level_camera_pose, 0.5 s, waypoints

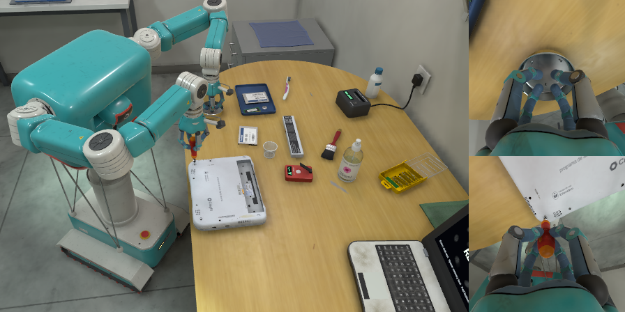R -104 798 874, -2 100 0, -88 -2 -47, 17, tips 0 -15 121, 14 0 122, 0 14 122, -16 0 122. L -64 899 1207, 0 100 0, 16 0 -99, 22, tips 0 18 123, 18 0 123, 0 -18 123, -18 0 123. Base. Camera 1674, 2 69 72, 100 -3 0
R474700469498600500412498453017t500500500i500500500m500500500r500500500 L484725552500600500516500401022t500500500i500500500m500500500r500500500 B500500500

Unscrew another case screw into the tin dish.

R473699469498600502407498536002t500525483i467508473m505465471r533509475 Lt500501500
